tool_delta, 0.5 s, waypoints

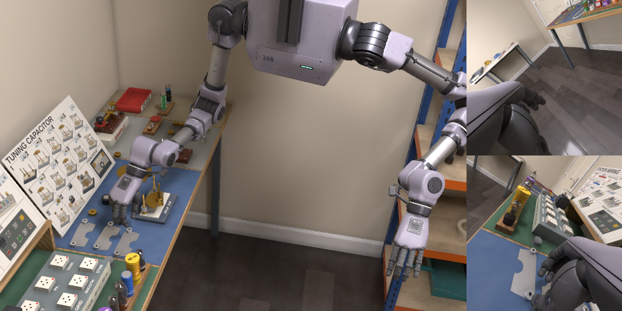R -282 1102 1275, -3 100 -5, -51 -6 -86, 27, tips 15 26 124, 22 68 126, 5 67 125, -11 40 66, -27 38 59. L 487 1031 1057, 0 100 0, 43 0 90, 96, tips 15 12 123, 26 -105 124, 5 -106 125, -16 -106 122, -40 -102 103. Base. Camera 1158, 2 56 83, 100 -4 0

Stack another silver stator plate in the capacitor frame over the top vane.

R500498539500500501501t500500500i500499500m500499499r500500500l500500501 L500500499 B500500500
